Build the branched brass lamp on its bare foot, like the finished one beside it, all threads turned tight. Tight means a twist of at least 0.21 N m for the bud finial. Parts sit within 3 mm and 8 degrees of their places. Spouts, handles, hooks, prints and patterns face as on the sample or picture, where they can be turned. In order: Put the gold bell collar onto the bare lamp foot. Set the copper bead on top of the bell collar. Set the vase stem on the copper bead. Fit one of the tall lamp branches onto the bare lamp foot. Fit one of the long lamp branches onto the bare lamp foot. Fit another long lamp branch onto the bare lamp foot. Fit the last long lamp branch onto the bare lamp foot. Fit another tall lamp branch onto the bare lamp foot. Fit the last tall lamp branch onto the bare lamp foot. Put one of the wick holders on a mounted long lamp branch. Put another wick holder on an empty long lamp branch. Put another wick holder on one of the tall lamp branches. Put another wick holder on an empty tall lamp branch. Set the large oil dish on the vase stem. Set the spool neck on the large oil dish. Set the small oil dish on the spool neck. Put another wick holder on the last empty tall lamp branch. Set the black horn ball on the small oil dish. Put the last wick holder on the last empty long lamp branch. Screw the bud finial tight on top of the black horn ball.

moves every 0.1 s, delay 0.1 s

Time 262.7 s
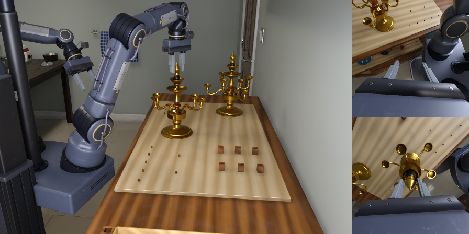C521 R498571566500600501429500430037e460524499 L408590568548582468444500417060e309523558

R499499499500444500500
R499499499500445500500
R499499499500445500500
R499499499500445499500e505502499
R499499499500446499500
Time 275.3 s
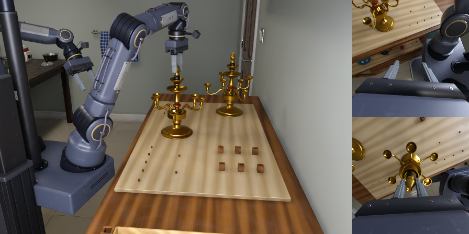C521 R498572566500600500446500416027e461524499 L408590568548582468444500417060e309523559

R499499499500552500500
R499499499500550500500
R499499499500531500500
hold
hold
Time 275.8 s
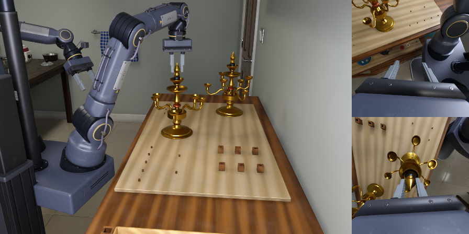C521 R498572566500600500401500484027e460524499 L408590568548582468444500417060e309523558

hold
R499499499500501499513
hold
R499499498500501500500
hold
R499499499
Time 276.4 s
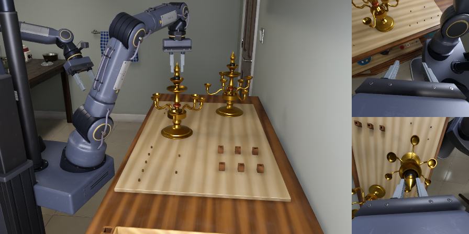C521 R498572566500600500401500485036e460524499 L408590568548582468444500417060e309523558

hold
R499491499
R498477499501500500500
R493468496502500500500
R486469490503500500500
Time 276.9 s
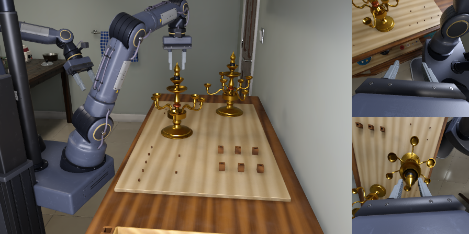C521 R498567566500600501401500486040e460524499 L408590568548582468444500417060e309523558

R476478482504500500500
R467489475504500501500
R462497471504500501500
R460500470505500501500
R463502472505500501500e461500465
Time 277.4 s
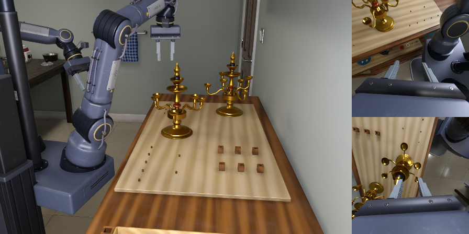C521 R485558556499600508401500486040e449521486 L408590568548582468444500417060e309523558

R467506475505500501500
R470510478504500501500
R474512481504500501500
R481510486503500501500
R489506492502500500500
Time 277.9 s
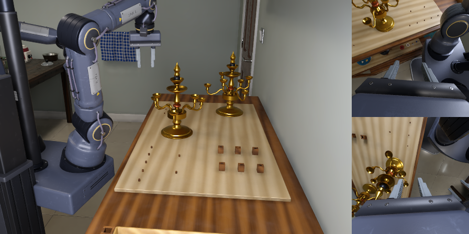C521 R468562543498599517401500486040e430523468 L408590568548582468444500417060e309523559

R495502497
R498500498
hold
hold
hold
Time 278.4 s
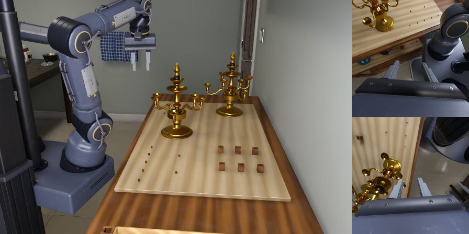C521 R465564541498598518401500486040e426525465 L408590568548582468444500417060e309523559

R500500500
hold
hold
hold
hold
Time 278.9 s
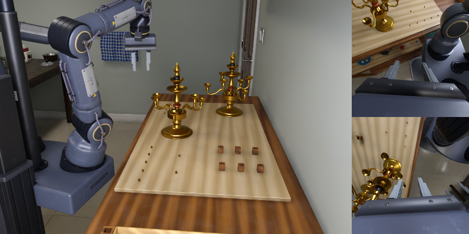C521 R465564541498598518401500486040e427525465 L408590568548582468444500417060e309523558

done
